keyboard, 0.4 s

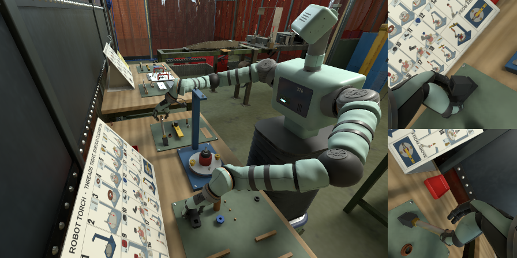R -166 477 835, -8 97 24, -94 0 -34, 30, tips 13 18 104, 20 60 105, 5 61 105. L 10 612 375, 0 100 0, 97 0 25, 25, tips 13 -22 104, 20 -59 105, 5 -60 105. Base. Camera 624, 1 55 84, 100 -1 0

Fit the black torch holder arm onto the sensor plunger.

L> d5 r23 s3 q2 x15 index -1 2 0 middle 0 2 0
